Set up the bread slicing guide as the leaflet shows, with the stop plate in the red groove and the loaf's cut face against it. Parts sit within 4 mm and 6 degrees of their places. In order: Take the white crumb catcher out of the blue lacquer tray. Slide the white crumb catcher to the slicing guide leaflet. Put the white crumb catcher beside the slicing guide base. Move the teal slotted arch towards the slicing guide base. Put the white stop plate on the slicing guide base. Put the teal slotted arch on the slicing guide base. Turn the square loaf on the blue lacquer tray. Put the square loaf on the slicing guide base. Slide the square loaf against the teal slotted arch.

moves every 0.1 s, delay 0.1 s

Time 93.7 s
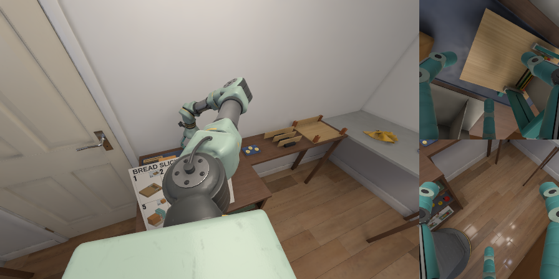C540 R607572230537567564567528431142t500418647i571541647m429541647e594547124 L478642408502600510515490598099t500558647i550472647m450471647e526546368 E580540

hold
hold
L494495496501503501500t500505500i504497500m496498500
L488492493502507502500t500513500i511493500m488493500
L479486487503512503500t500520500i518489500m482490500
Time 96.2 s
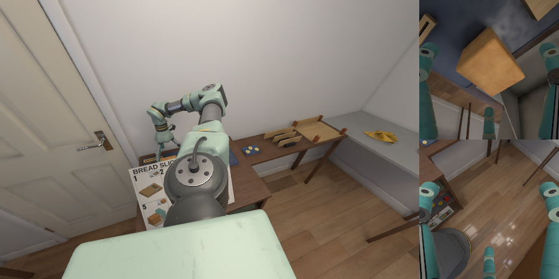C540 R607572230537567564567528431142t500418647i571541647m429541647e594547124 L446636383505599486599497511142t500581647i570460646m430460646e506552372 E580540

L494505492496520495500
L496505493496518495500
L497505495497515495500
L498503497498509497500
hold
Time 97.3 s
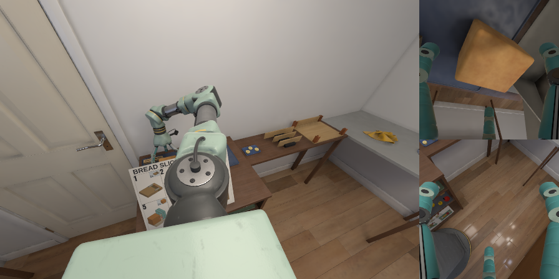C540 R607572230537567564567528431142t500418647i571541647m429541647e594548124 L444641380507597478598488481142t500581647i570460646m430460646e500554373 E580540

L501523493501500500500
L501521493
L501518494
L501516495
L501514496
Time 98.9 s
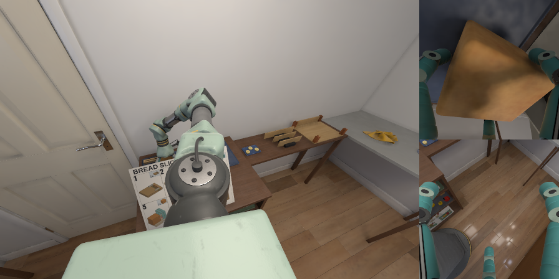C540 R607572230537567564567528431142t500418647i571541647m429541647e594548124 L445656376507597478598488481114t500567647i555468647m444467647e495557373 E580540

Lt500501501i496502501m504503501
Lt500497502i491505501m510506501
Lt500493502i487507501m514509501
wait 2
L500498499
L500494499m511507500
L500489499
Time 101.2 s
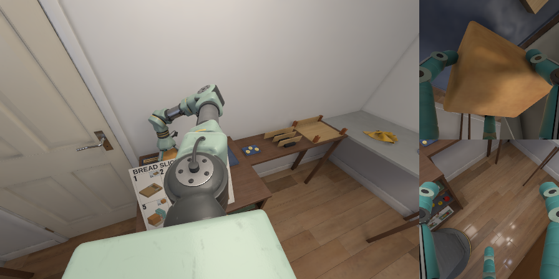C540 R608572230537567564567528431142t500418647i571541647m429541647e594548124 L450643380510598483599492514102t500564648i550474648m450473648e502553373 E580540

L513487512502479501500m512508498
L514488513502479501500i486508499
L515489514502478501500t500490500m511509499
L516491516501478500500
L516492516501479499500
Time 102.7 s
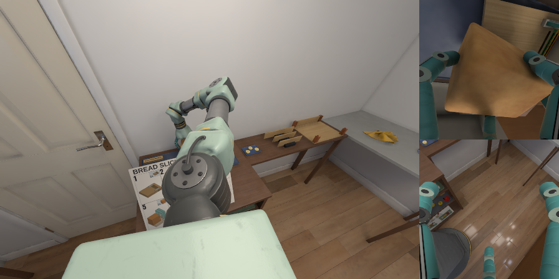C540 R607572230537567564567528431142t500418647i571541647m429541647e594547124 L473640403518598502538491592096t500560647i549476647m452475647e513546371 E580540

L514507511500480497500
L512508508500482498500
L508507505499486498500
L504503502499492499500
hold
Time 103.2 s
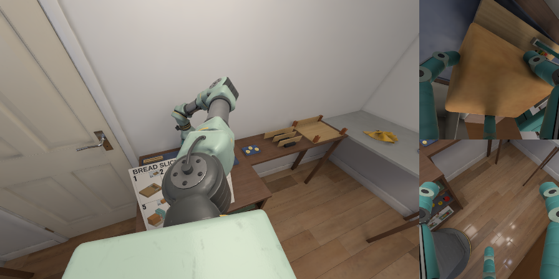C540 R607572230537567564567528431142t500418647i571541647m429541647e594547124 L478645407520598506510491599096t500560647i548476647m452475647e514547371 E580540

hold
L499498498501500500500
hold
Lt501491500i487506499m510507499
L500498499
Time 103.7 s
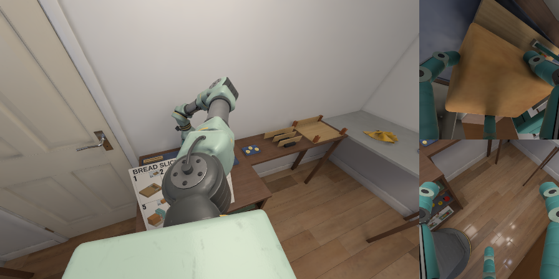C540 R607572230537567564567528431142t500418647i571541647m429541647e594547124 L479645407520598507509491599096t500560647i548476647m452475647e514547371 E580540

L503502500500499499500
L506506501499498498500
L510506503
L514504505
L515502506
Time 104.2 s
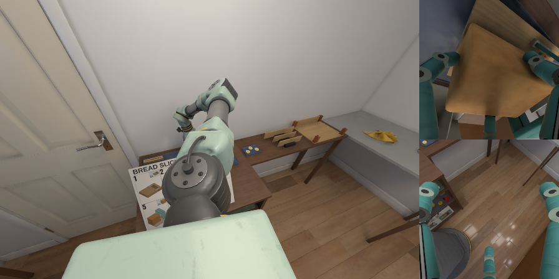C540 R607572230537567564567528431142t500418647i571541647m429541647e594547124 L481648408521597506507492599096t500560647i548475647m452475647e513548371 E580540

L512503504t501494500i491505499m508505499
L506502502t500498500i497502500m503502500
Lt500501500i501500500m499500500
L500499499t500502500i502499500m498499500
Lt500503500i503498500m497499500
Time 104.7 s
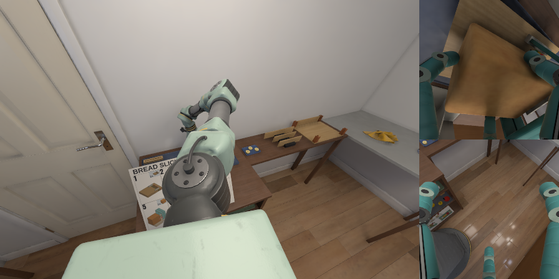C540 R607572230537567564567528431142t500418647i571541647m429541647e594547124 L485649411521597506507492599099t500562647i549475647m451474647e515549371 E580540

Lt500504500i504498500m497498500
Lt500510500i510492500m489492500
Lt500512500i511492500m486490500
Lt500505500i508493500m491493500
Lm498498499
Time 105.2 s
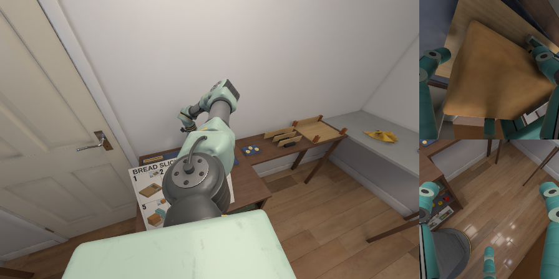C540 R607572230537567564567528431142t500418647i571541647m429541647e594547124 L485649410521597506507492599126t500574647i560467647m438465647e515549371 E580540

hold
Lt500499500
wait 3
L494499496500499501500
L487500493
L475502489500500502500
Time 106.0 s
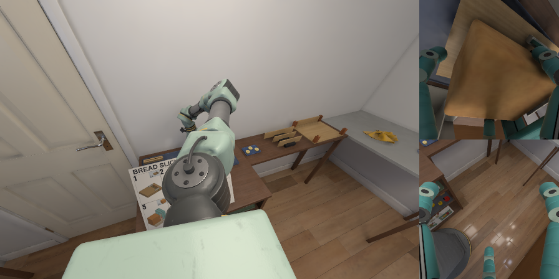C540 R607572230537567564567528431142t500418647i571541647m429541647e594547124 L485649410521598506507492599127t500572647i562465647m438465646e515549371 E580540

L466504485500500503500
L460505482500500504500
L461505482500500504500
L468503486501500504500
L478502490
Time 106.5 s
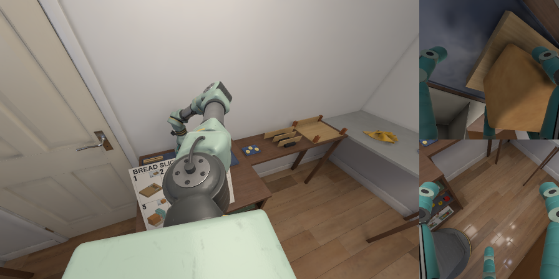C540 R607572230537567564567528431142t500418647i571541647m429541647e594547124 L469652403516599506507493599127t500572647i562465647m438465646e509551372 E580540

L489500494
hold
hold
Lt500496500i498501499m505502500
Lt500488500i491505499m511506500
Li491505500m511506501
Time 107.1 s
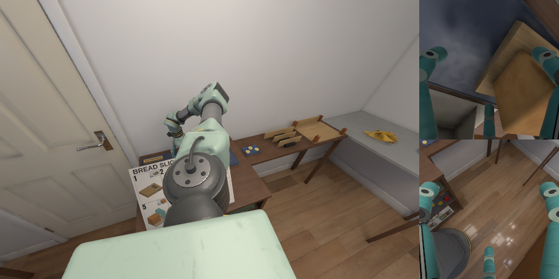C540 R607572230537567564567528431142t500418647i571541647m429541647e594547124 L465652402514599507507492599125t500571647i561465647m439465646e506552372 E580540

Lt500492500i491505500m505503500
Lt500495500i495502500m504502500
Lt500506500i498501500
Lt500501500i493504500m509505500
Lt500498500i499501500m501500500
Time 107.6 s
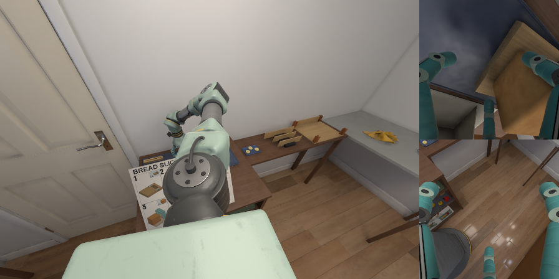C540 R607572230537567564567528431142t500418647i571541647m429541647e594547124 L465652402514599507507492599101t500560647i550471647m450471646e506552372 E580540

Lt500496500i497502500m502501500
Lt500497500i502499500m497498500
Lt500498500
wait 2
L500499499
hold
L501498500
L502498500
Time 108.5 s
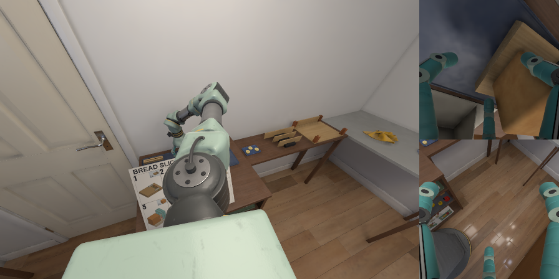C540 R607572230537567564567528431142t500418647i571541647m429541647e594547124 L465653402514599507507492599097t500557647i549472647m451472647e506552372 E580540

L507498503
L512499505
L517499508
L519498508
L517498508m499500500
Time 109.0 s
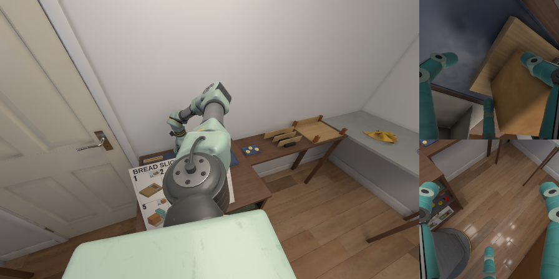C540 R607572230537567564567528431142t500418647i571541647m429541647e594547124 L470653404514599507507492599097t500557647i549472647m452471647e509551372 E580540

L514498506500501500500
L510499504
L508499503
hold
hold
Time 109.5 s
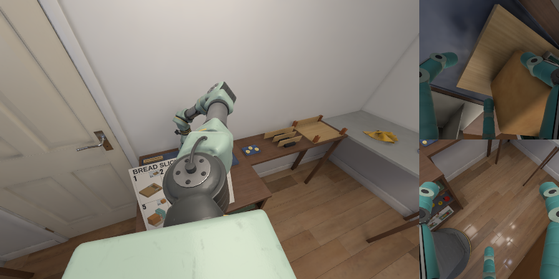C540 R607572230537567564567528431142t500418647i571541647m429541647e594547124 L476653407514599507508492599097t500557647i549472647m451471647e512551372 E580540

L501498500500500500500
Lt500501499m498501500
L500498499
hold
L497498498t500502500
L492496496m498501500
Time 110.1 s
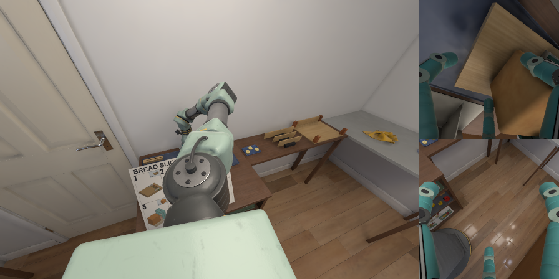C540 R607572230537567564567528431142t500418647i571541647m429541647e594547124 L476652407514599506508492599097t500557646i549472647m451471647e513551372 E580540

L486490493
L482479491t500500501
L483468491501500501500t500506500i506496500m495496500
L488459493503499502500t500514500i514492500m488492500
L494452495505499504500t500522500i520489500m482488500
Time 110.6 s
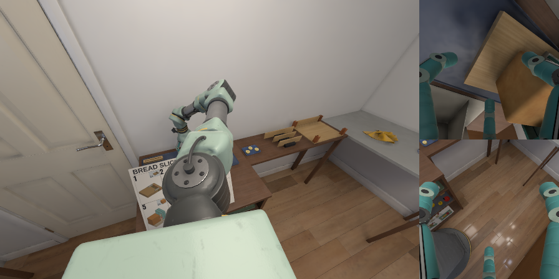C540 R607572230537567564567528431142t500418647i571541647m429541647e594547124 L471646405514599507508492599101t500559647i550471647m449471647e512548371 E580540

L498446498509499507500t500519500i516491500m484490500
L500442499510499509500t500509499
L501443499509499508500t500502500
L501450498505500505500e524482489
L501464498
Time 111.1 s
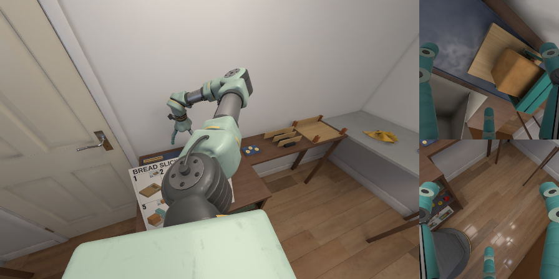C540 R607572230537567564567528431142t500418647i571541647m429541647e594547124 L470625405504598518507482598142t500582646i571459647m429459647e526537367 E580540

L500477498501500500500
L499489499
hold
hold
hold
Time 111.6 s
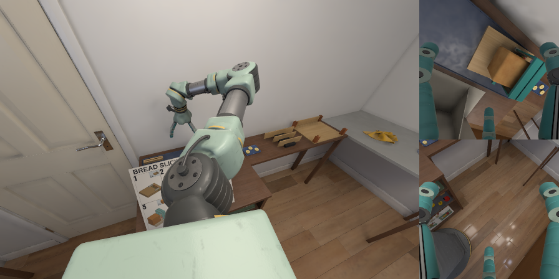C540 R607572231537567564567528431142t500418647i571541647m429541647e594547125 L470613405501598522508478597142t500582647i571459647m429459647e530533365 E580540

hold
hold
hold
hold
hold
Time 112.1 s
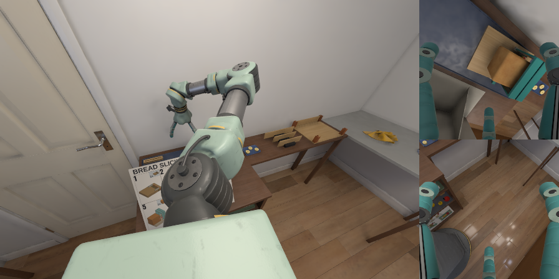C540 R607572230537567564567528431142t500418647i571541647m429541647e594547124 L470613405501598522508478597142t500582647i571459647m429459647e530533365 E580540

hold
hold
hold
hold
hold
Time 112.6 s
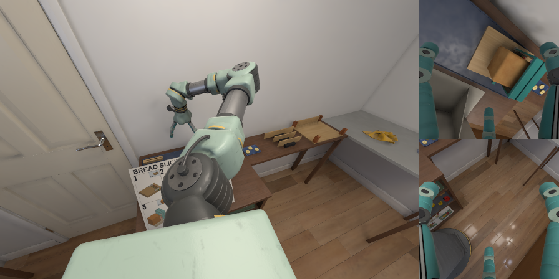C540 R607572230537567564567528431142t500418647i571541647m429541647e594547124 L470613405501598522508478597142t500582647i571459647m429459647e530533365 E580540

done
